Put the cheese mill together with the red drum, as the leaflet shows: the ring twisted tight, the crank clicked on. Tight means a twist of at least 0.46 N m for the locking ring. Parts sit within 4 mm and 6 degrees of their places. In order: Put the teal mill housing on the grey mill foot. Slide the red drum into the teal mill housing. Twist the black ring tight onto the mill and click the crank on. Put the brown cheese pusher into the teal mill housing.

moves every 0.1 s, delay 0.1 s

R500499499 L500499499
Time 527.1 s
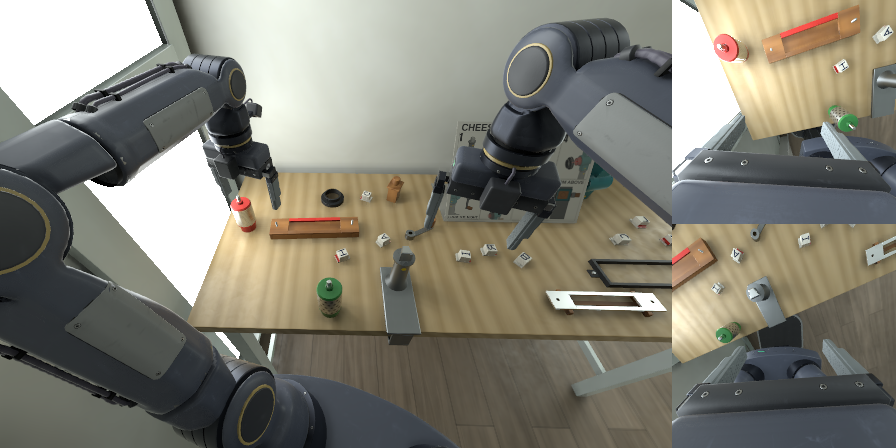C548 R549579318500600500594500465110e574533245 L454596357500600500594500465110e432535281

B501498501
B502493503
R501500498 B504486505
B507479507
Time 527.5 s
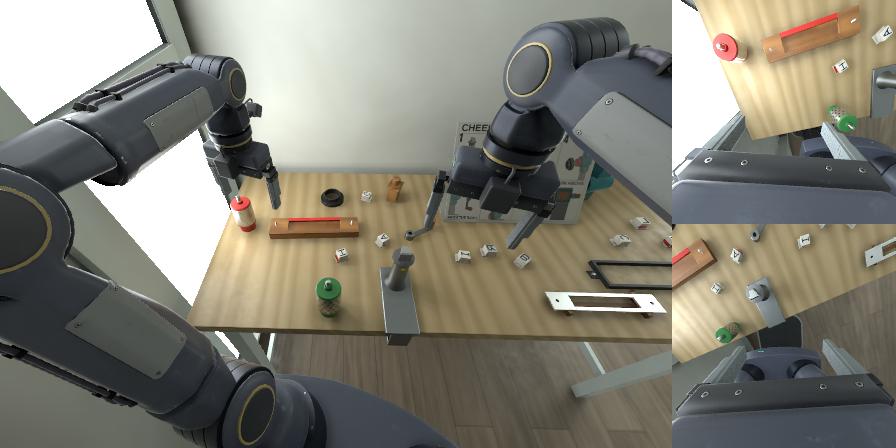C548 R549579318500600500594500465110e574533245 L454596357500600500594500465110e433535281

B510472510
B512465512
B514460514
B516454517
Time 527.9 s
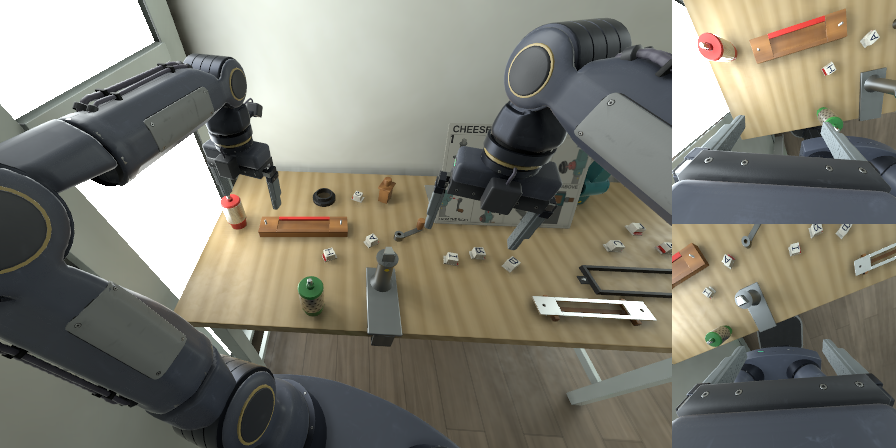C548 R550579318500600500594500465110e572533245 L454596357500600500594500465110e431535282

B518449519
B519444520
R502500499 B520442521
B521438523
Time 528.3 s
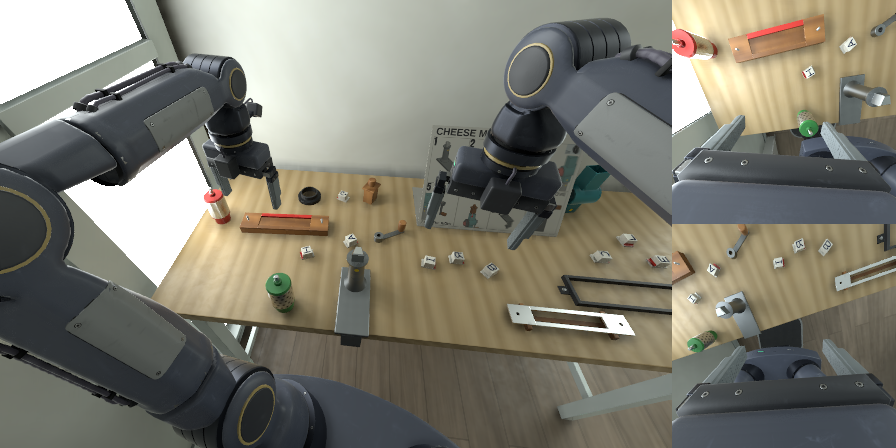C548 R549579318500600500594500465110e571533245 L454596357500600500594500465110e430535282

B522436523
B523434523
B523434524
B523434525
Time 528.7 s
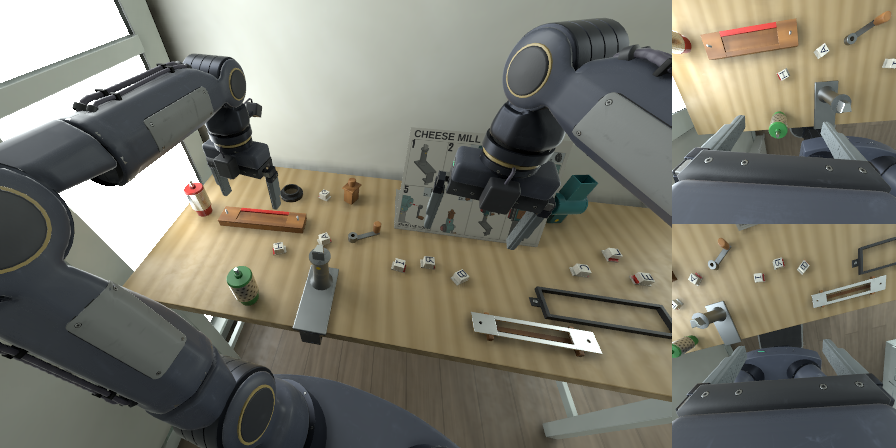C548 R549579318500600500594500465110e570533245 L454596357500600500594500465110e429535282

B524433525
B524433524
B522437522
B521439522
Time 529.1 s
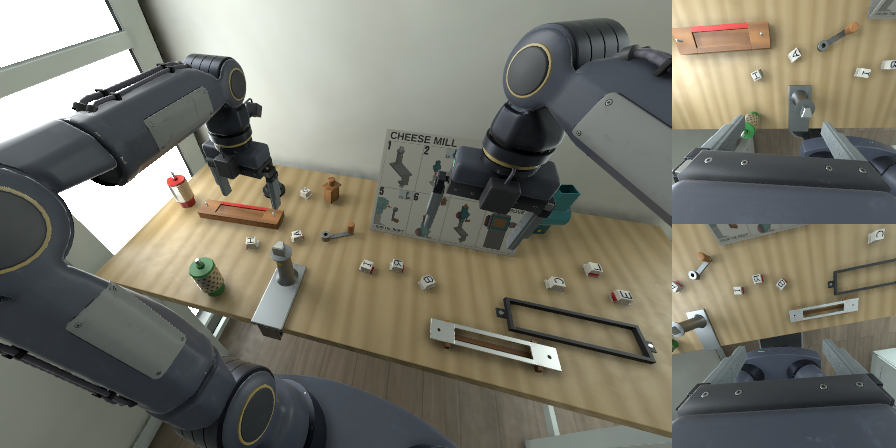C548 R549579318500600500594500465110e570533245 L454596357500600500594500465110e429535282

B520443521
B519446520
B516452517
B514457515
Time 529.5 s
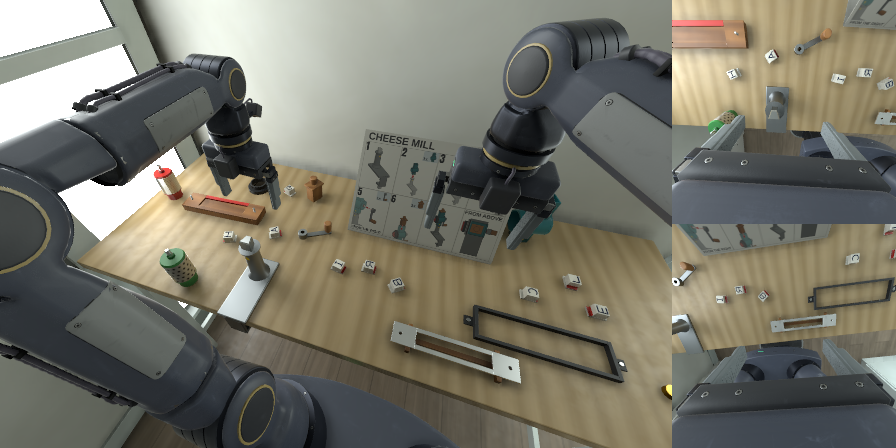C548 R549579318500600500594500465110e571533245 L454596357500600500594500465110e429535282

B513462514
B511468512
B509475509
B506482507
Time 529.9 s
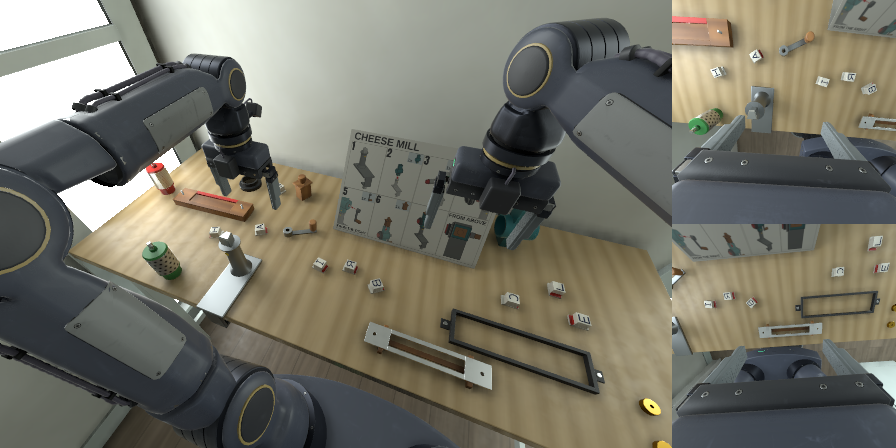C548 R549579318500600500594500465110e572533245 L454596357500600500594500465110e430535282

B504488504
hold
hold
hold
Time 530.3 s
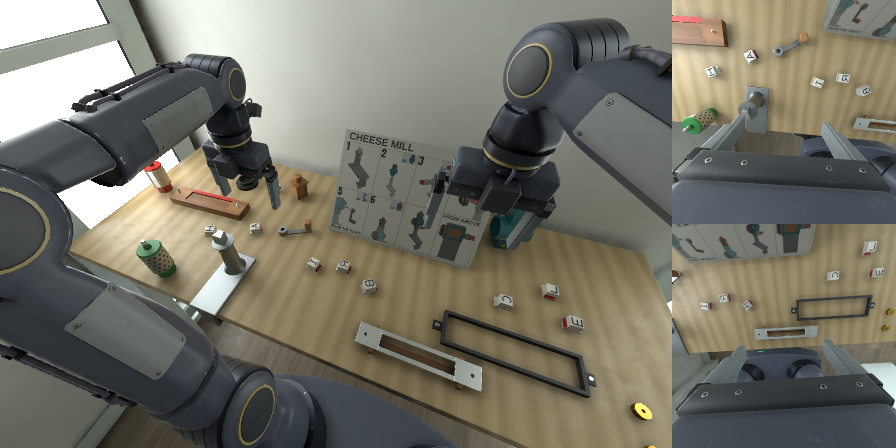C548 R549579318500600500594500465110e574533245 L454596357500600500594500465110e432535281

hold
hold
hold
hold
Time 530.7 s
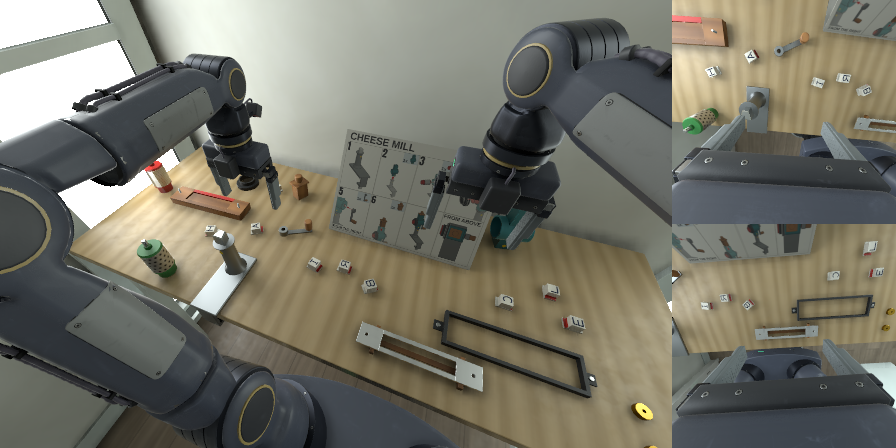C548 R549579318500600500594500465110e574533245 L454596357500600500594500465110e432535281

hold
R514507506501499500474
R529515515503498499500
R542522522504497499500
R549525526505497499500
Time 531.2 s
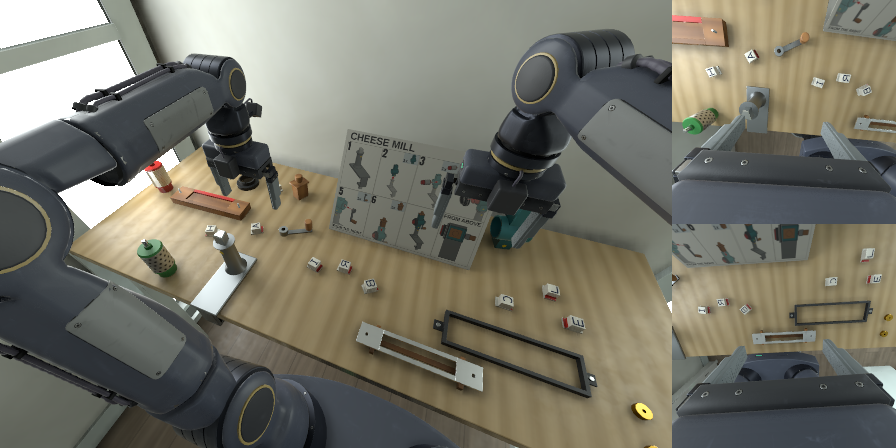C548 R555582322501600502594500467110e575534246 L454596357500600500594500465110e433535281

R553527528505496499500
R552526528505496498500
R552526530506496498500
R551525532506496498500
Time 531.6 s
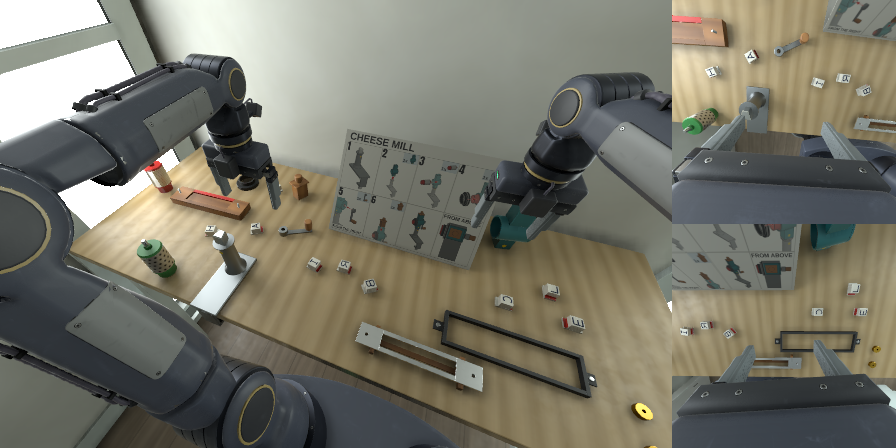C548 R577594334502600508596501472084e579536251 L454596357500600500594500465110e432535281

R549523534505497498500
R548521539505497499500
R546519543506496499500
R543517545506496498500
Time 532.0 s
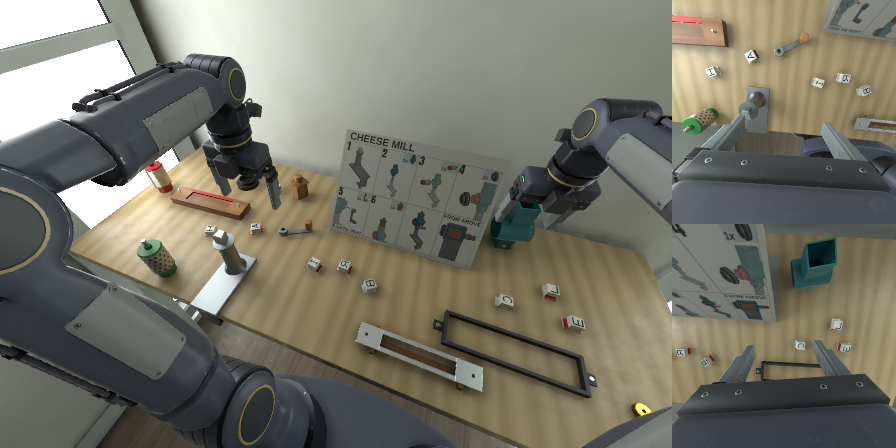C548 R599604349503599515597501477084e584541263 L454596357500600500594500465110e432535281

R539514546506496498500
R535511545505497498500
R527508536504498499500
R518506526504498500500
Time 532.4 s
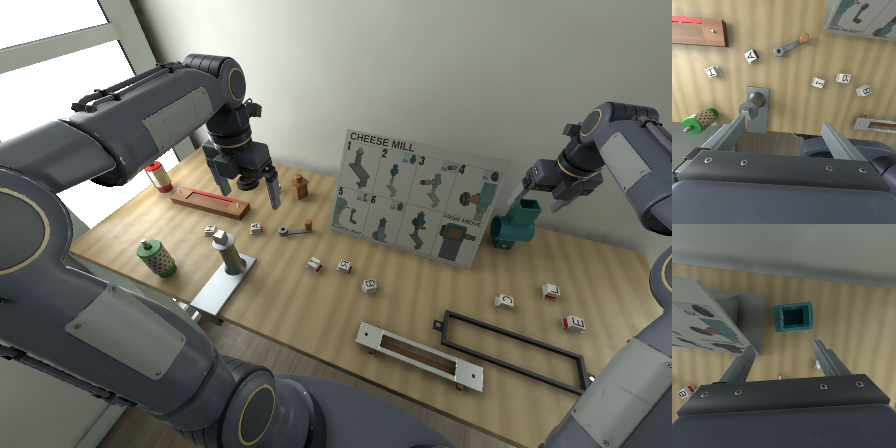C548 R616611369504597522599500483084e589555281 L454596356500600500594500465110e432535281

R509501513
R503499504501500499500
hold
hold
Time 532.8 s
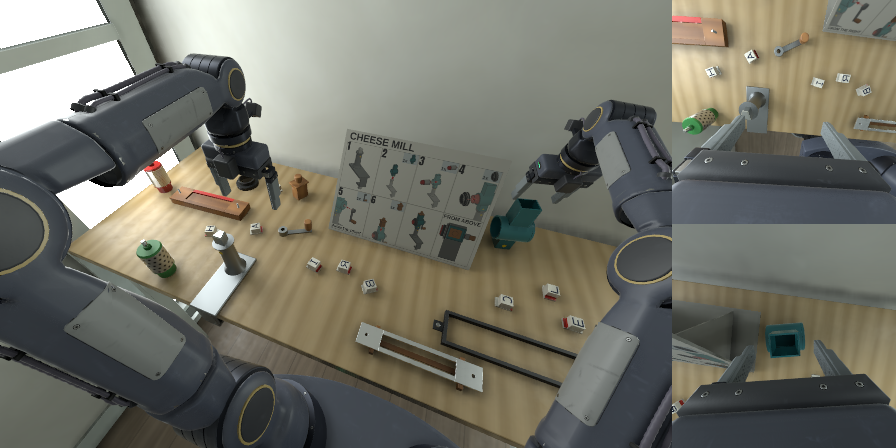C548 R622613376504597525599500485084e591562288 L454596356500600500594500465110e432535281

R500500499
hold
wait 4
R499498498
hold
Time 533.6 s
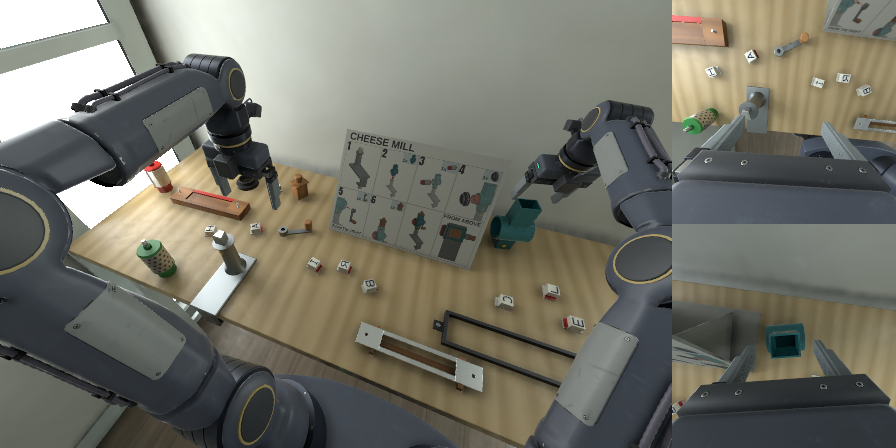C548 R621613376504597525599500485084e591562288 L454596356500600500594500465110e432535281

hold
hold
R501515500
R502529502
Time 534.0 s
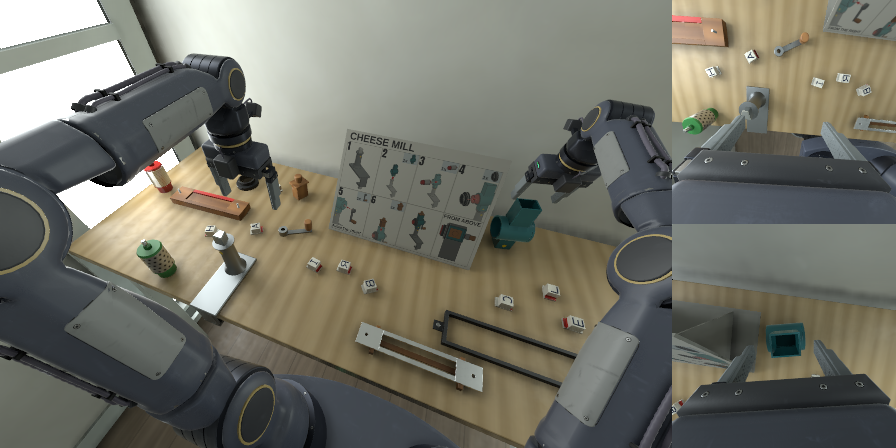C548 R621613376504597526599500485084e591562288 L454596356500600500594500465110e432535281

R502534503500501500500
R501528503
R500516501
R500505500
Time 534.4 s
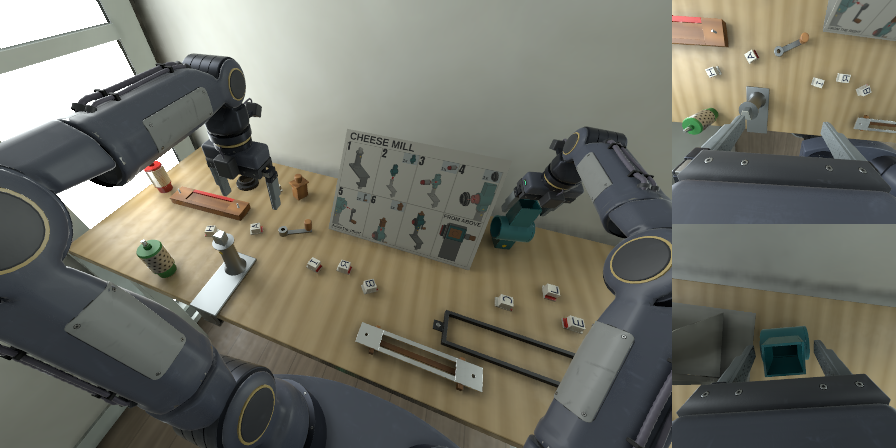C548 R622627378504597525599500484084e592564289 L454596356500600500594500465110e432535281

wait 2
R500499499500500500460
R500500499500500500460
R499500498500500500460
R499499498
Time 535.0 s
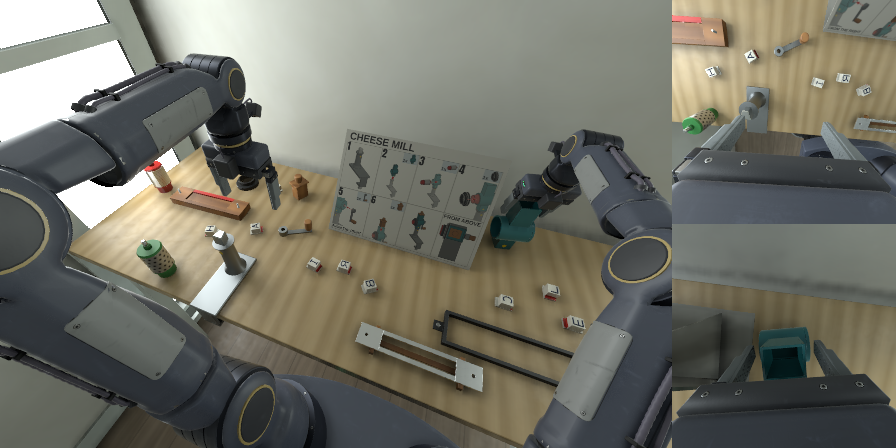C548 R622628378504597525599500484084e593565290 L454596356500600500594500465110e432535281

R500498499
R500499499500500500460
R500500499500500500460
R500500499500500500490
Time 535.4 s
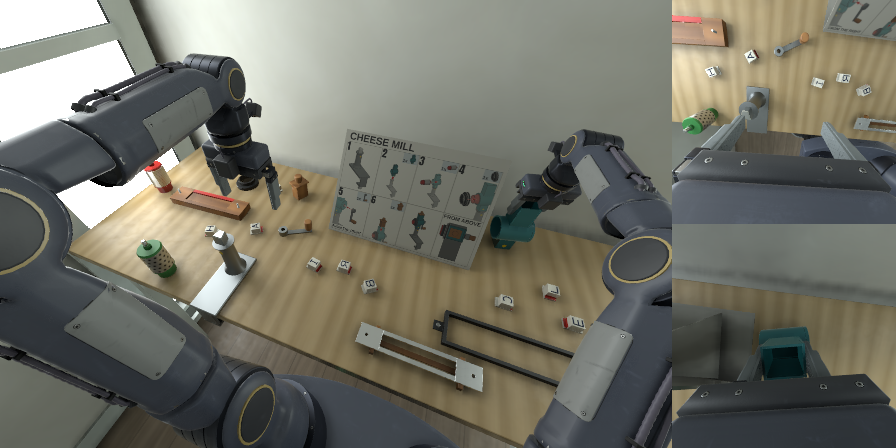C548 R622627378504597525599500484050e593565290 L454596356500600500594500465110e432535281

R500497499500500500490
R500482498500500500490
R500464496
R500451486501500500500
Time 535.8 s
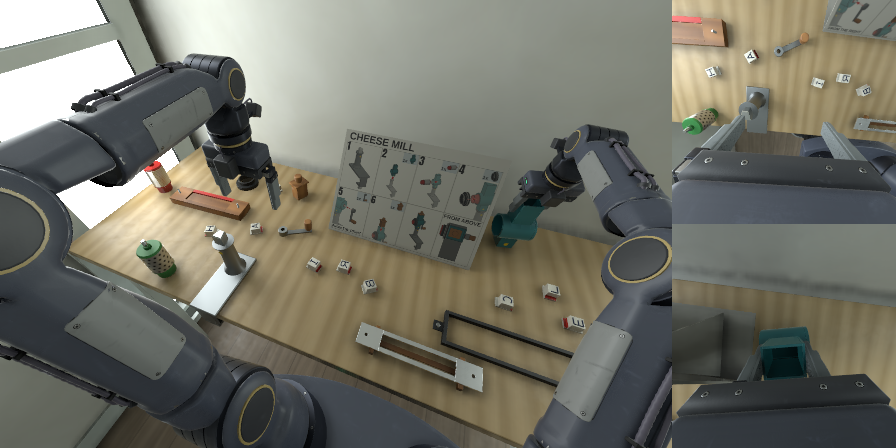C548 R622623378504597525599500484050e592565289 L454596356500600500594500465110e432535281

R500449475
R500450466
R500454460
R499457456
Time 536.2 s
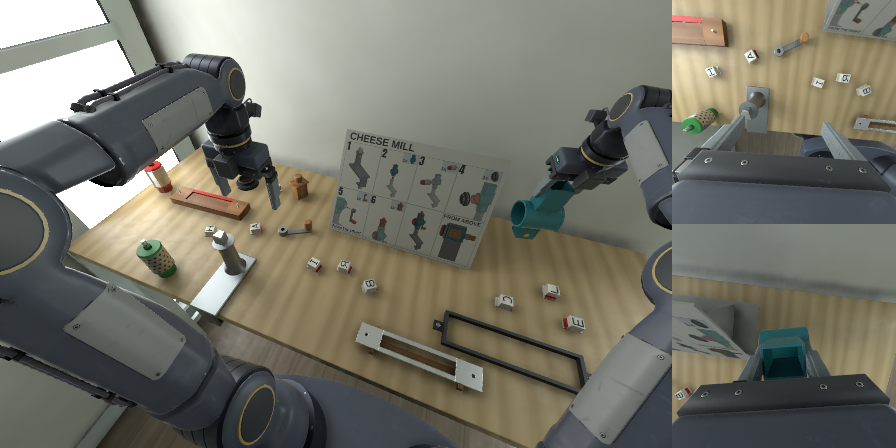C548 R622602367504597526599500484050e591555281 L454596356500600500594500465110e432535281

R495460455
R483468456
R471475456
R459490462
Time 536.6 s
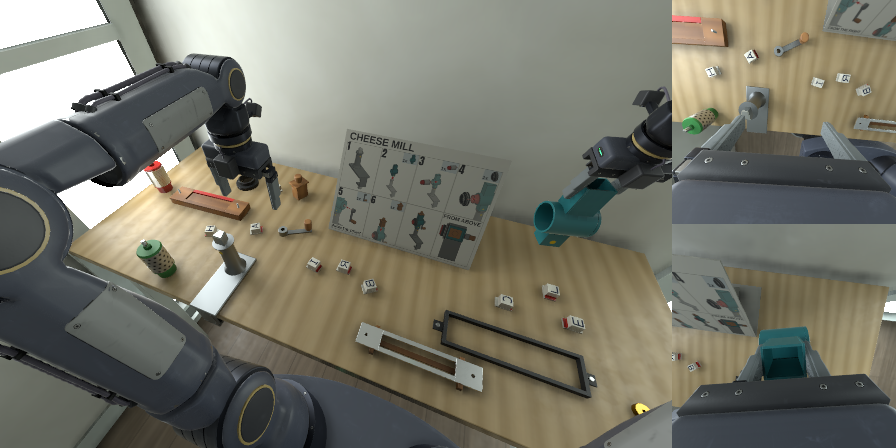C548 R617587348504597526599500484050e588543263 L454596356500600500594500465110e432535281

R451503469
R447512475
R448515479
R450516481
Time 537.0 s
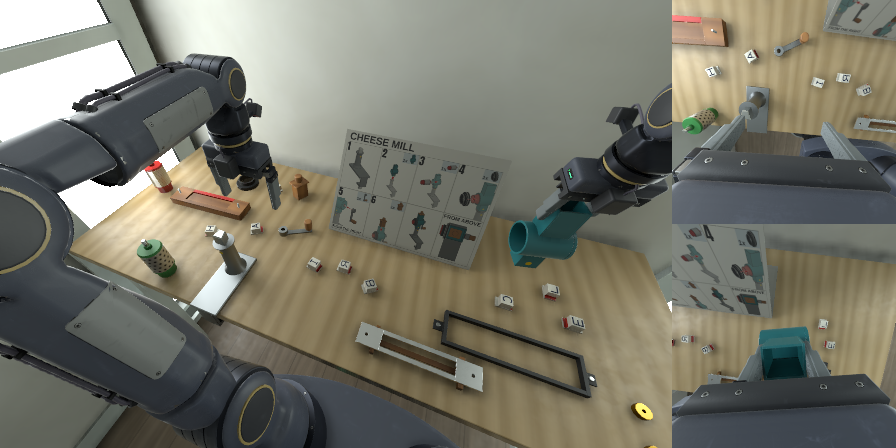C548 R597589335505596526599500484050e583536244 L454596357500600500594500465110e432535281

R453515482
R463511486
R476506491
R488503495
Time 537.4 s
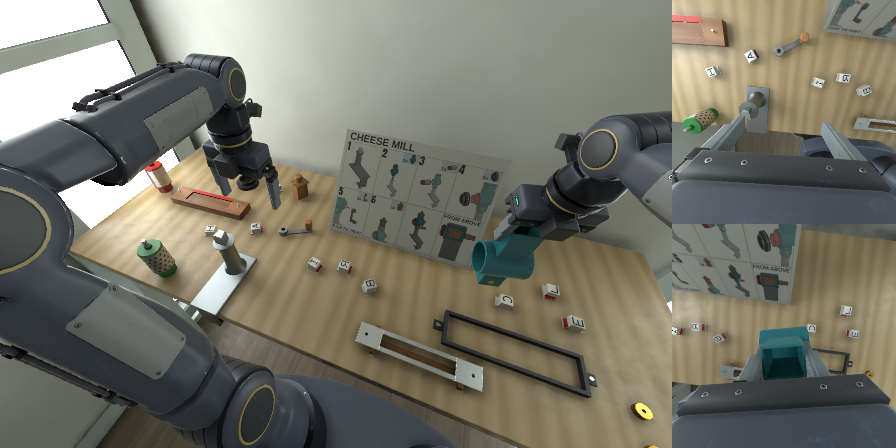C548 R579595329504597526599500484050e581535236 L454596357500600500594500465110e432535281

hold
hold
hold
B500502500
B500507500
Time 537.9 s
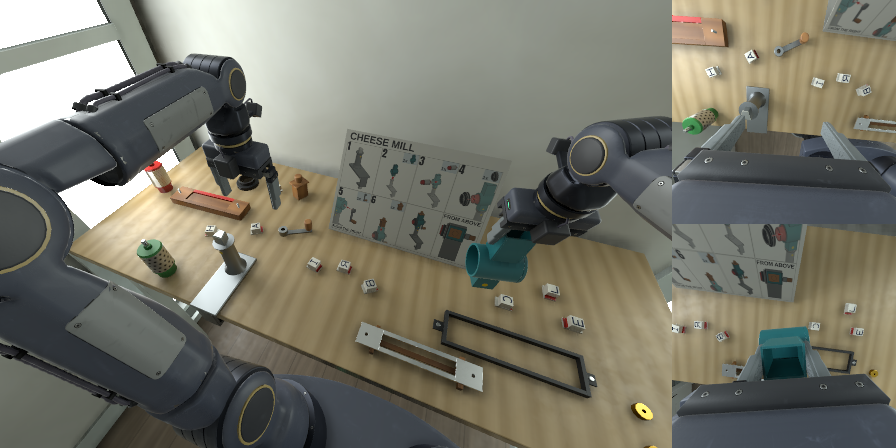C548 R577596328504597526599500484050e580534235 L454596357500600500594500465110e432535281

B499515500
B499524499
B498532499
B498540499
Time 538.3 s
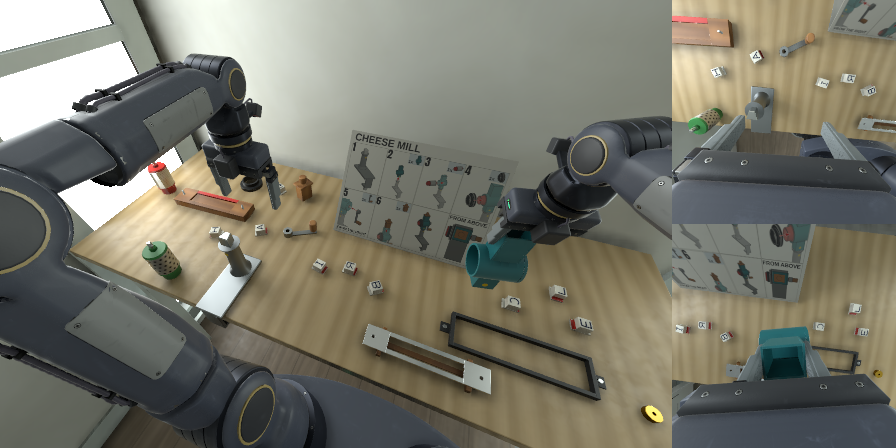C548 R577596328504597526599500484050e580534236 L454596357500600500594500465110e432535282

B498547499
B498552499
B497557499
B496562499
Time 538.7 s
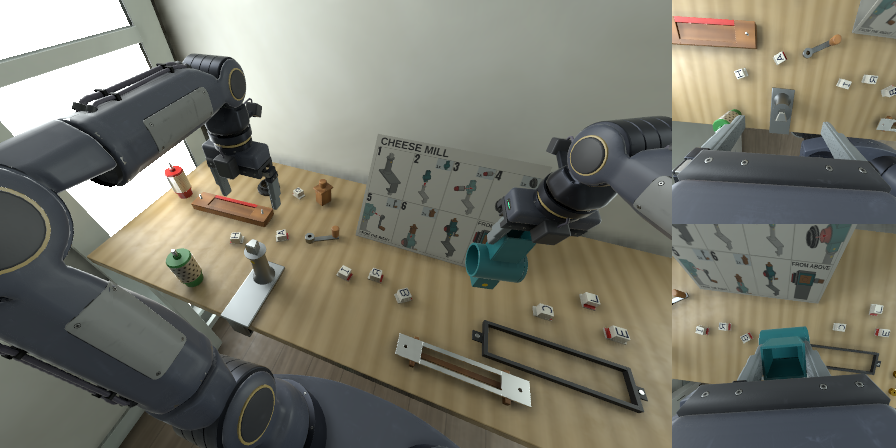C548 R577596328504597526599500484050e580534235 L454596357500600500594500465110e432535281

B496566499
B497569499
B497570498
B496571498
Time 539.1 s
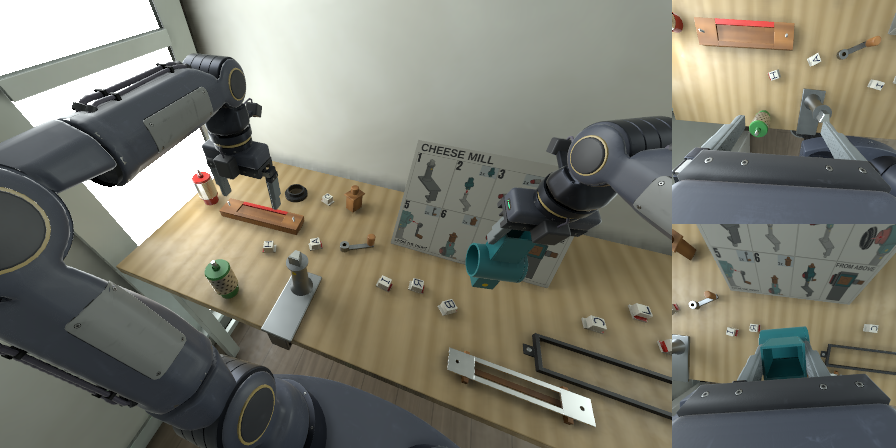C548 R577596328504597526599500484050e580534235 L454596357500600500594500465110e432535281

B496569498
B497569499
B497566499
B497565499
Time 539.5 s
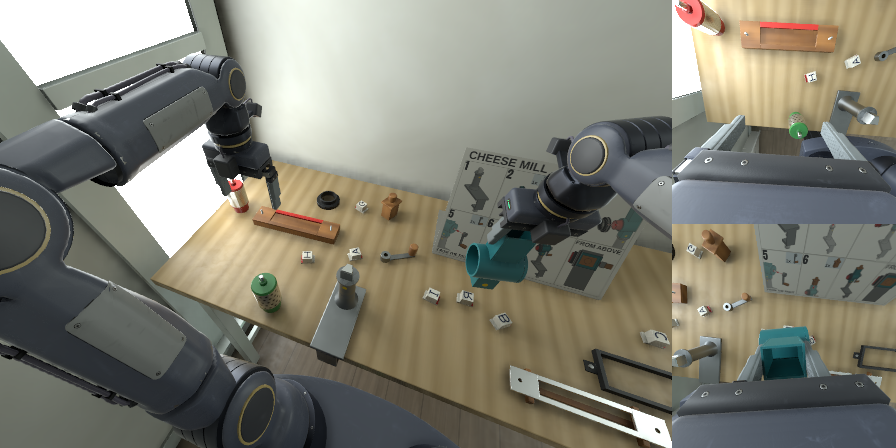C548 R577596328504597526599500484050e581534235 L454596357500600500594500465110e433535281

B497561498
B497554499
B497550499
B498543499
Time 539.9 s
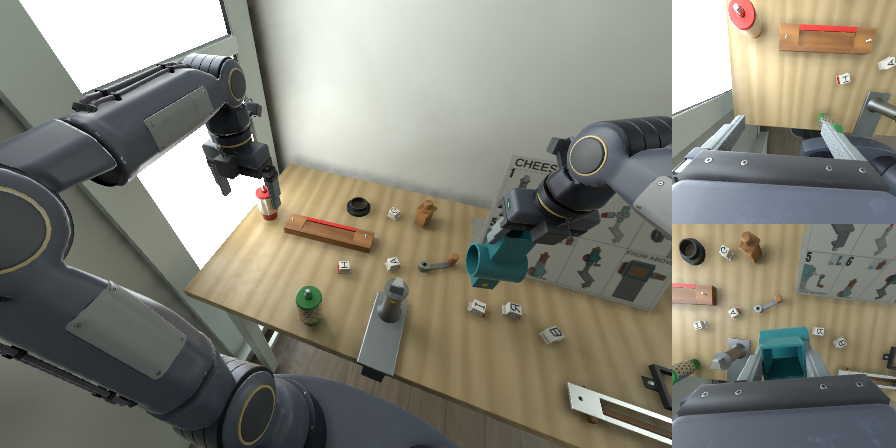C548 R577596328504597525599500484050e581534235 L454596357500600500594500465110e433535281

B498537499
B499529499
B499521500
B499512500
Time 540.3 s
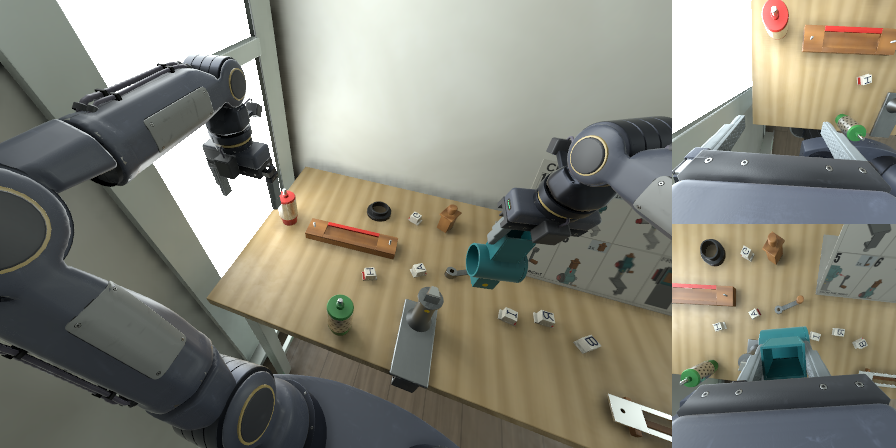C548 R577596328504597525599500484050e581534235 L454596357500600500594500465110e433535281

B499505500
hold
hold
hold
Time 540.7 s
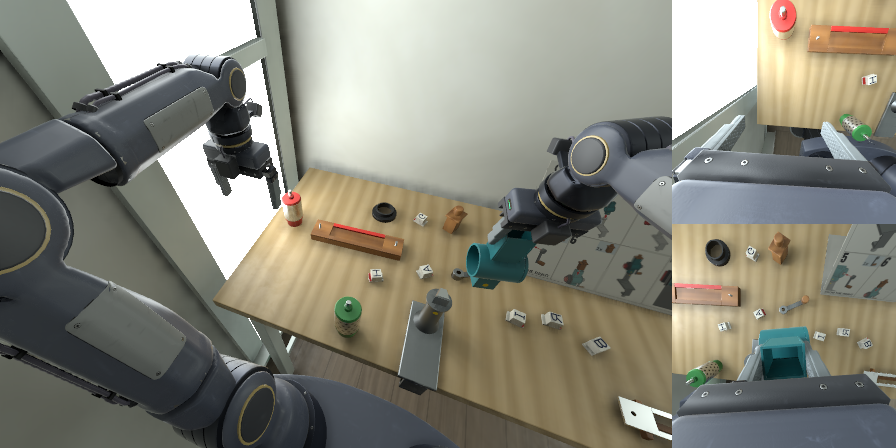C548 R577596328504597526599500484050e581534235 L454596357500600500594500465110e432535281

R498497498
R489491494500502500500
R478484490500505500500
R469478486500507500500
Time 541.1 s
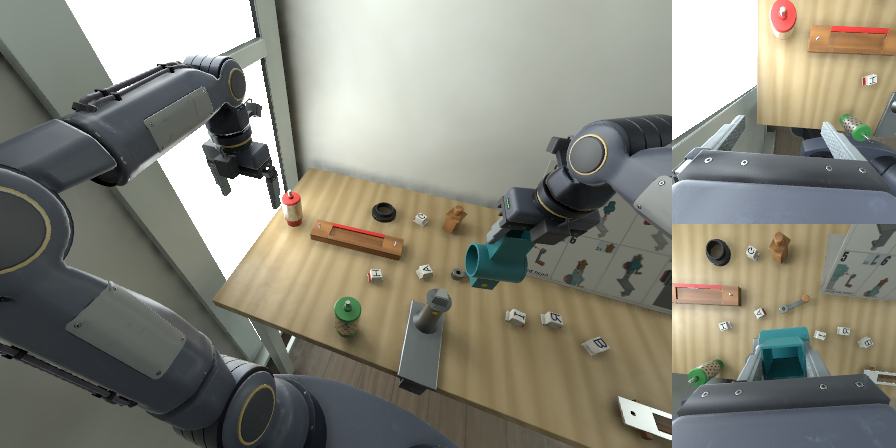C548 R575595327504597525598500483050e580534234 L454596357500600500594500465110e432535281

R462474483500508500500
R460473483500509500500
R463478484501508500500
R474494488500505500500
